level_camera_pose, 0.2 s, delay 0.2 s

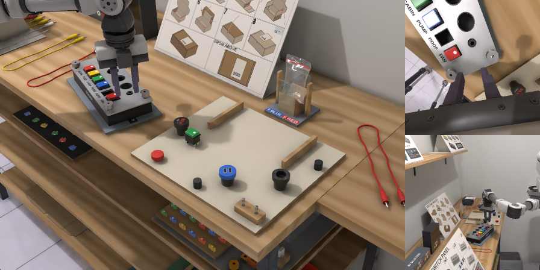R -203 641 1048, -1 100 0, 96 1 28, 32. Base. Camera 736, -2 60 80, 100 4 0
R449660512499600500596501528032 B500500500

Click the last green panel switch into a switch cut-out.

R475663494499600500590501457032
